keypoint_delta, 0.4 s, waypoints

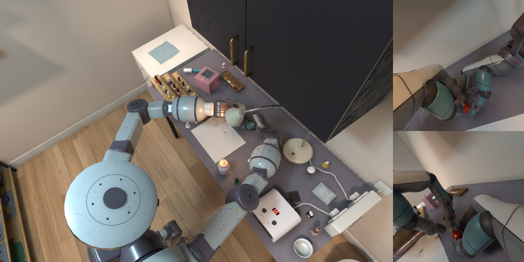R 68 1325 829, -86 45 25, 29 1 96, 12, tips 22 36 153, 23 80 155, 9 55 80. L 57 1272 826, -1 100 5, -73 3 -68, 3, tips 21 -47 153, 33 -68 155, 9 -72 154. Base. Camera 1339, -13 85 51, 99 16 0

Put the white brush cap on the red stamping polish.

R501501500503501511496501489t501505500i501495499m500500500 L504502501503500501497500495t500490497i499504499m500507497 B500500500
